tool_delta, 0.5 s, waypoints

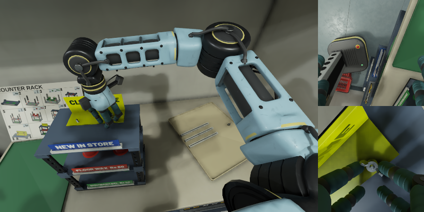R -169 372 320, 0 100 4, 80 3 -59, 17, tips 19 -16 131, 19 17 131, -19 16 131, -19 -16 131. L -487 455 -56, 8 100 4, -38 0 93, 112, tips 19 66 131, 19 -66 131, -19 -66 131, -19 66 131. Base. Head -32 44. Camera 1576, 0 70 72, 100 0 0

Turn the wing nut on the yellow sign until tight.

R507486496525510609496t501501500i500498499m500500500r500500500 L500500500t500500500i500500500m500499500r500500500 B500500500
